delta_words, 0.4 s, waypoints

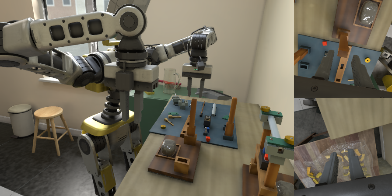R -32 208 443, 0 100 0, 94 0 -34, 20. L 203 276 815, 1 100 0, -94 1 34, 35. Base. Camera 532, 1 34 94, 100 -2 0

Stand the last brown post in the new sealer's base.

R right 0 tipaway 0 L right 18 up 12 away 5 cw 8 B500500500
